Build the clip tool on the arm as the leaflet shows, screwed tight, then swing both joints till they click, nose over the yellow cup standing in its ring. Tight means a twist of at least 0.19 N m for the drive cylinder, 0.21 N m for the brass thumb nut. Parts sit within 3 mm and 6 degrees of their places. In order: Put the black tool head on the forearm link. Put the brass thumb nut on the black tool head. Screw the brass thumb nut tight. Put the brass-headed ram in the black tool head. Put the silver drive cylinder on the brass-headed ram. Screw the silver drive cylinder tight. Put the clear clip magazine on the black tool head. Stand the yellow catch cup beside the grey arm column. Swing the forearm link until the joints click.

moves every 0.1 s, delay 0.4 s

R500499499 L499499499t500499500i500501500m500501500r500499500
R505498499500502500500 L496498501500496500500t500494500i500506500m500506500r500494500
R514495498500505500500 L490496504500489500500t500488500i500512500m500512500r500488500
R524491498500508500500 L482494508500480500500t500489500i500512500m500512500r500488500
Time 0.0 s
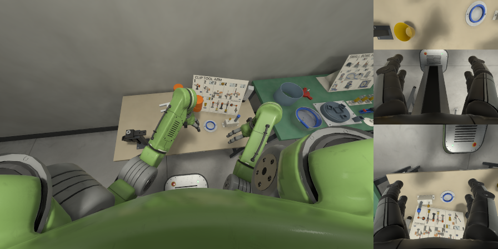C562 R578662310500600500400500491126t518426647i518574647m482574647r482426647e547627244 L498655321500600500600500509126t518574647i518426647m482426647r482574647e461613257

R533488497500511500500 L475492511500473500500t500491500i500511500m500511500r500489500
R542486497500514499500 L469490514500466500500t500494500i500511500m500511500r500489500
R549483496500516499500 L464488516500461500500t500495500i500511500m500511500r500489500
R553481494500518499500e520478519 L461488517500458501500t500495500i500511500m500511500r500489500
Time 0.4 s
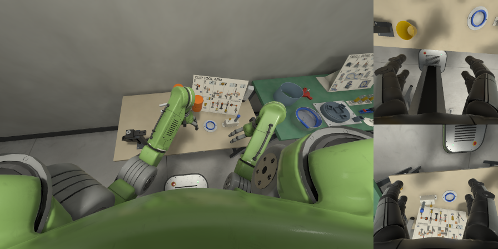C562 R582661310500600500400500495126t518426647i518574647m482574647r482426647e548626246 L496654322500600500598500520114t518565647i518435647m482435647r482565647e461612257

R554480492500519499500e523476518 L461490516500457501500t500493500i500504500m500504500r500496500
R553480492500519499500 L461494513500457501500t500492500i500504500m500504500r500496500
R553480493500519499500 L460496510500457500500t500491500i500504500m500504500r500496500
R553480494500519498500 L459499508500457500500t500501500i500506500m500506500r500494500e491500505
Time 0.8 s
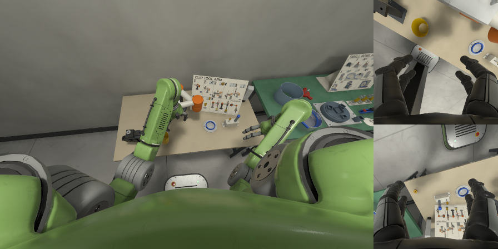C563 R600655309499600500401499516126t518426647i518574647m482574647r482426647e553621253 L482650329501600500575499566092t518556647i518448647m482448647r482552647e458612259

R553480495500519498500 L459502507500457501500t500491500i500520498m500520498r500480498e491500503
R550481495500519498500 L459505504500457501500t500499500i500501500m500501500r500499500e490501502
R545483495500517499500 L459507502500457501500t500496500i500502500m500502500r500498500e490502501
R536486495500513499500 L458508500500457501500t500501499i500491500m500491500r500509500e490503501
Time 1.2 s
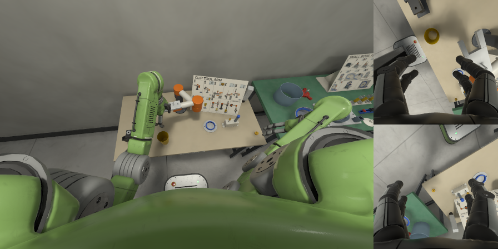C563 R623648306498600500410499543126t518426647i518574647m482574647r482426647e564612261 L466648334501600500521500598077t518547647i518454647m482454647r482546647e455612263

R527489496501510498500e519486505 L457509499500457501500e490502500
R516493498501507498500 L456509499500457501500e490503501
R506496499 L456509498500457500500r500502500e489504502
L456509497500457500500e489504502
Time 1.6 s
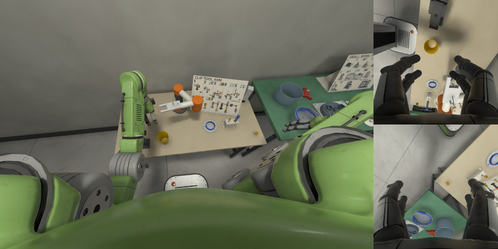C563 R643641304498600499423499564126t518426647i518574647m482574647r482426647e579604267 L448651336501600500459500591068t518544647i518461647m482461647r482539647e450613263

L456510495500456501500e489505501
R499499499 L456510495500456501500
L456510494500457501500
L456509495500457501500
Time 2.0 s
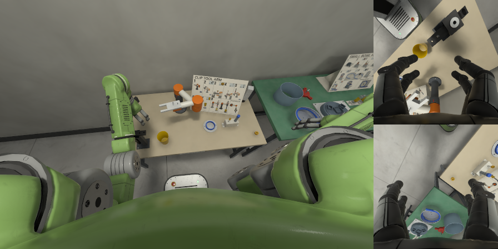C563 R649638304499600500429500570126t518426647i518574647m482574647r482426647e585599268 L430654336501600500413501550072t518545646i518456646m482456646r482544646e446613264

L457510495500457501500
L459511496500457501500
L460512496501457501500
L460512497501457501500
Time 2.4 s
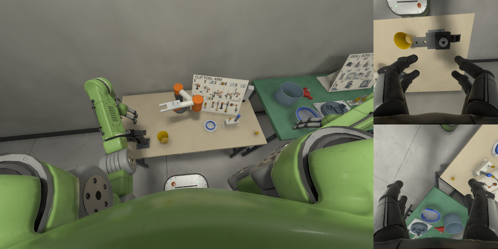C563 R649638304500600500429500570126t518426647i518574647m482574647r482426647e585599268 L412658334500600500401500488072t518545646i518456646m482456646r482544646e440616265

L460511497500457500500
L464510497500460500500
L468510497500464501500
L474508498500470501500
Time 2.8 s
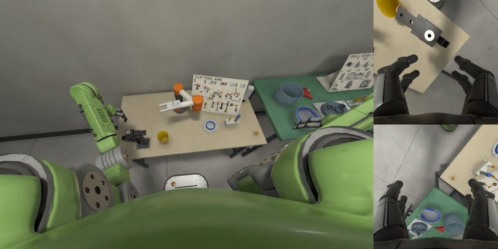C563 R649638304500600500429500570126t518426647i518574647m482574647r482426647e585599268 L395663333500600500427500432072t518545646i518456646m482456646r482544646e434620268

L480505498501477501500
L488503498501486501500
L495501499
hold
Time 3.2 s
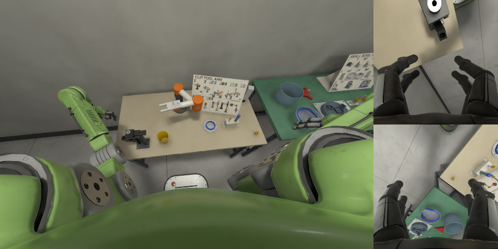C563 R649637304500600500429500570126t518426647i518574647m482574647r482426647e586599268 L380668332501600499475499403072t518545646i518456646m482456646r482544646e426623272

hold
hold
hold
L500499498
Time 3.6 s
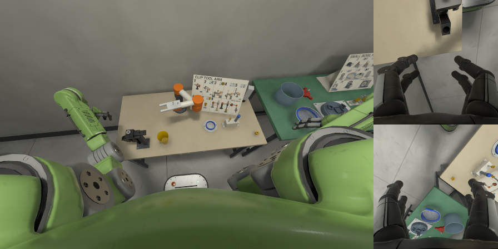C563 R649637304500600500429500570126t518426647i518574647m482574647r482426647e586599268 L376669332500600500492500400072t518545646i518456646m482456646r482544646e423624273

R499499498
hold
hold
hold
B500499500
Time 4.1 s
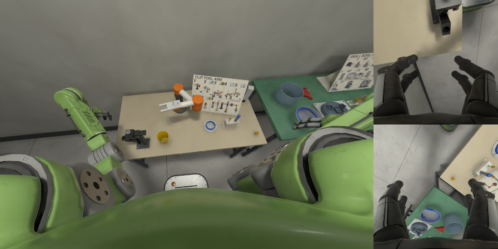C563 R649638304500600500429500570126t518426647i518574647m482574647r482426647e586599268 L376669332500600500491500400072t518545646i518456646m482456646r482544646e423624273

B501493503
B503483509
B505472515
B507462520
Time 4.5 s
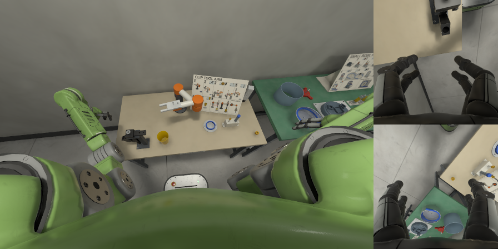C563 R649637304500600500429500570126t518426647i518574647m482574647r482426647e585599268 L376669332500600500491500400072t518545646i518456646m482456646r482544646e423624273

B509453523
B511447526
B511443528
B511443529
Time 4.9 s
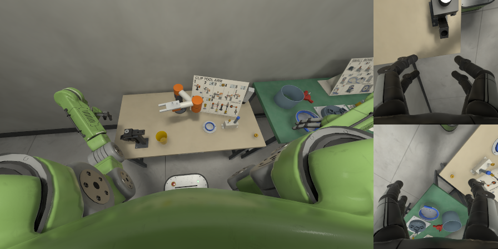C562 R650637304501600500429500570126t518426647i518574647m482574647r482426647e587599268 L377669332501600500491500400072t518545646i518456646m482456646r482544646e424624274

B511445529
B511449527
B509455523
B507464518
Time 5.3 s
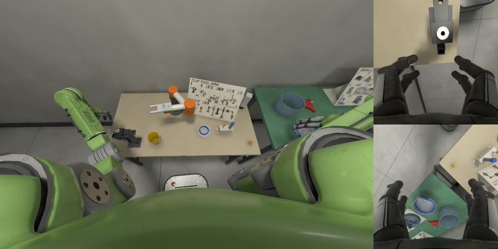C563 R649638304500600500429500570126t518426647i518574647m482574647r482426647e582599266 L376668332500600500491500400072t518545646i518456646m482456646r482544646e420624273

B505474513
B502485508
hold
hold
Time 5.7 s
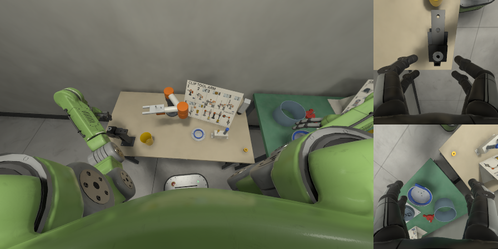C563 R649638303500600500429500570126t518426647i518574647m482574647r482426647e583599266 L376668332500600500491500400072t518545646i518456646m482456646r482544646e420624273

hold
hold
hold
hold
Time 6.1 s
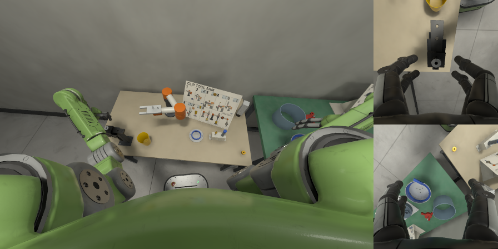C563 R648638303500600500429500570126t518426647i518574647m482574647r482426647e583599267 L375668331500600500491500400072t518545646i518456646m482456646r482544646e421624272

hold
hold
hold
hold
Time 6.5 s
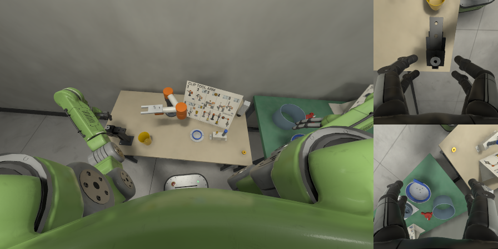C563 R650637304500600500429500570126t518426647i518574647m482574647r482426647e586599268 L376669332500600500491500400072t518545646i518456646m482456646r482544646e424624273

L496503499
L495507499
L496512499
L497515499
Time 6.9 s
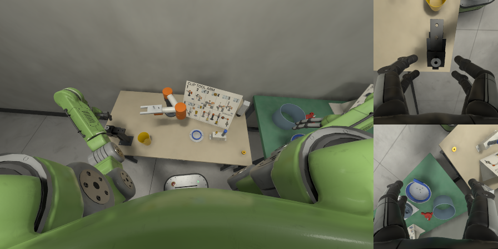C563 R649637303500600500429500570126t518426647i518574647m482574647r482426647e585599268 L376669332500600500491500400072t518545646i518456646m482456646r482544646e423624273

L499518498
L499519498
L499518499
L500516499
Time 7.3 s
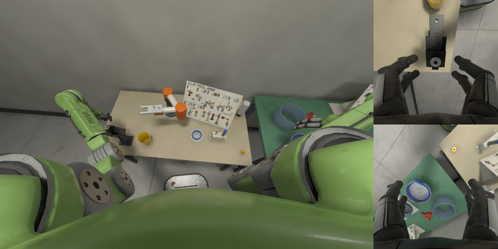C563 R649637304500600500429500570126t518426647i518574647m482574647r482426647e585599268 L375672332500600500491500400072t518545646i518456646m482456646r482544646e423624273

L500513499
L500510499
hold
hold
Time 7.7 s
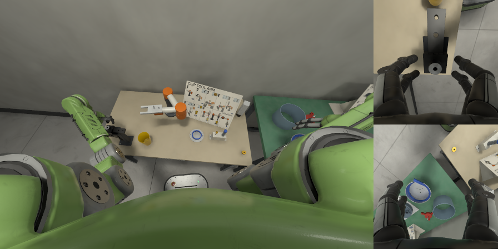C563 R649637304500600500429500570126t518426647i518574647m482574647r482426647e585599268 L374679332500600500492500400072t518545646i518456646m482456646r482544646e423627272

hold
hold
hold
L500500499t500494500i500505500m500505500r500495500
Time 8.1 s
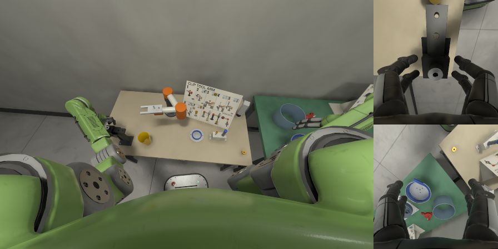C563 R649637304500600500429500570126t518426647i518574647m482574647r482426647e585599268 L374684332500600500491500400072t518545646i518456646m482456646r482544646e423628272

hold
Li500505500m500505500r500495500
Lt500495500i500505500m500505500r500495500
Lt500495500i500505500m500505500r500495500
Lt500495500i500505500m500505500r500495500
Lt500496500i500505500m500505500r500495500
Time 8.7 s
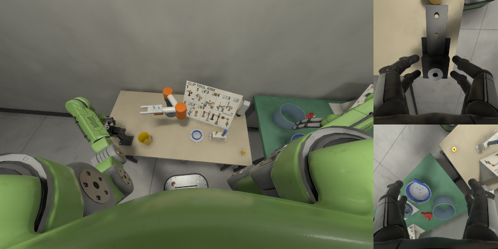C563 R649637304500600500429500570126t518426647i518574647m482574647r482426647e585599268 L374684332500600500491500400064t518540646i518460646m482460646r482540646e423628272

Lt500496500i500505500m500505500r500495500
Lt500496500i500505500m500505500r500495500
Lt500501500i500499500m500499500r500495500
Lt500491498i500513497m500513497r500487497
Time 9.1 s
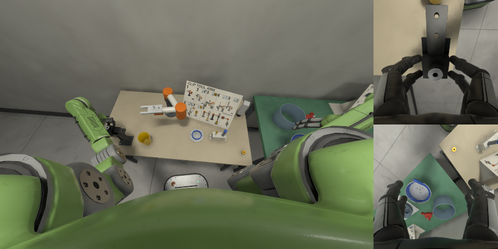C563 R649637304500600500429500570126t518426647i518574647m482574647r482426647e585599268 L374684332500600500491500400053t518534646i518465646m482465646r482535646e423628272

Lt500481495i500528492m500528492r500473492
Lt500473491i500539485m500539485r500463485
hold
L500498499
L500497498
L497494499
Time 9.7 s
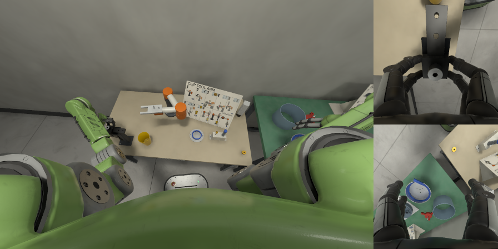C563 R649637304500600500429500570126t518426647i518574647m482574647r482426647e585599268 L375684332500600500491500400046t518531646i518468646m482468646r482531646e423628272

L493491499
L485490501
L477491502
L472491502
L474492501
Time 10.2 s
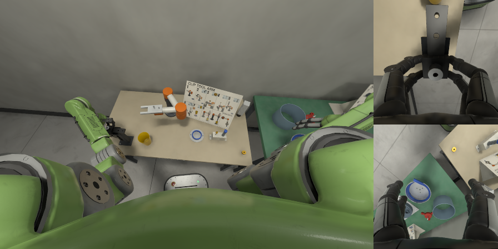C563 R649637303500600500429500570126t518426647i518574647m482574647r482426647e586599268 L374683331500600500491500400045t518530646i518469646m482469646r482531646e423628272

L479493501
L484495500
L490495500
hold
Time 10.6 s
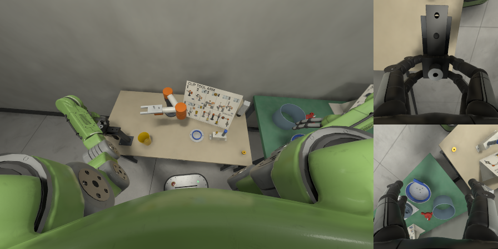C563 R649637303500600500429500570126t518426647i518574647m482574647r482426647e586599268 L365681332500600500491500400045t518530646i518469646m482469646r482531646e418624275

hold
L501496498
hold
L501494503
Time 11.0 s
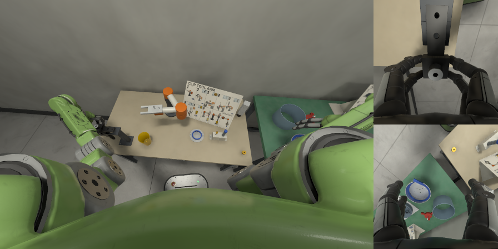C563 R650637303500600500429500570126t518426647i518574647m482574647r482426647e586599267 L359681333500600500491500400045t518530646i518469646m482469646r482531646e413621277

L501489511500499500500
L501482521
L501476529500498500500
L510471533501497500500
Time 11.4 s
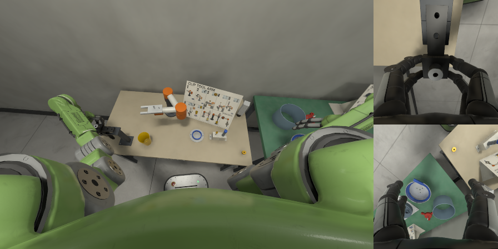C563 R649637303500600500429500570126t518426647i518574647m482574647r482426647e586599267 L358681333500600500491500400045t518530646i518469646m482469646r482531646e413621277

L523467532501496501500
L537465526501496501500
L546467515500497500500
L551470507500497499500
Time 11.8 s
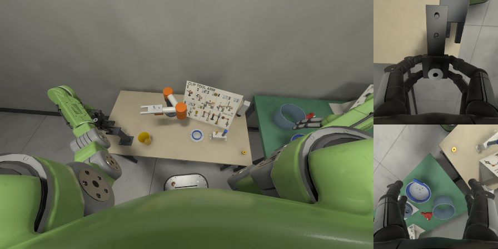C563 R649637303500600500429500570126t518426647i518574647m482574647r482426647e586599268 L359674342500600500494500400045t518530646i518469646m482469646r482531646e410615283

L553470504500497500500
L552469502500497500500
L552469500500497499500
L552473497499496499500
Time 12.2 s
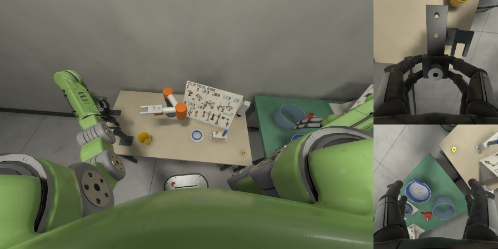C563 R649637303500600500429500570126t518426647i518574647m482574647r482426647e586599267 L374662352500600500499500400045t518530646i518469646m482469646r482531646e416612288

L554479494499496499500
L552485492499496500500
L547490492499497500500
L537494494499498499500
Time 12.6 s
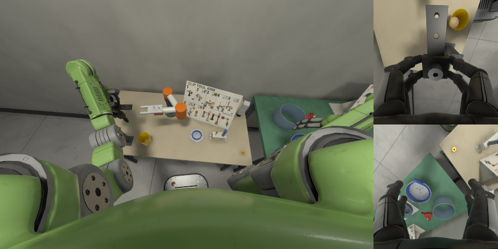C563 R649637303500600500429500570126t518426647i518574647m482574647r482426647e586599267 L396650354499600501504501400045t518530646i518469646m482469646r482531646e426613287

L525498497
L515499499
L510500500
L506498499500500500500
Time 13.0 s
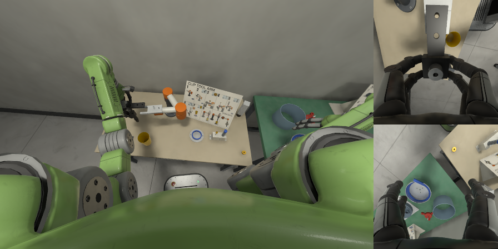C563 R649637303500600500429500570126t518426647i518574647m482574647r482426647e585599267 L417645351499600500509501400045t518530646i518469646m482469646r482531646e437611283

hold
hold
hold
hold
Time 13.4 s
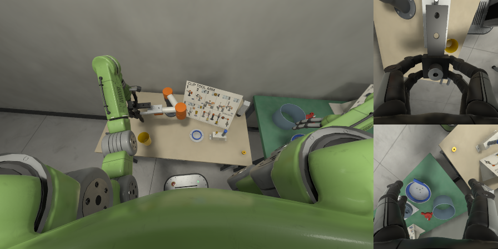C563 R649638303500600500429500570126t518426647i518574647m482574647r482426647e585599267 L423646352500600500509500400045t518530646i518469646m482469646r482531646e440611281

hold
L503497500
L506497500
L511497500e504498501
